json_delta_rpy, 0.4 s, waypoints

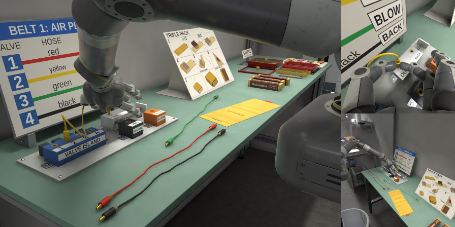R 767 -60 81, 54 -57 -61, -73 -68 0, 5, tips 0 -16 159, 30 93 177, 0 13 161, -30 93 177. Camera 14 598 406, 58 -75 -34, -79 -61 1

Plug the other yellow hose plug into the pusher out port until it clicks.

{"arm": {"position": {"x": 0.1, "y": -0.5, "z": -10.5}, "grip": 0.00, "thumb": {"thumb_x": 0.0, "thumb_y": 12.9, "thumb_z": -8.2}, "index": {"index_x": 0.0, "index_y": -0.1, "index_z": 0.1}, "middle": {"middle_x": 0.0, "middle_y": -19.6, "middle_z": -12.3}, "ring": {"ring_x": 0.0, "ring_y": 0.1, "ring_z": 0.0}}}
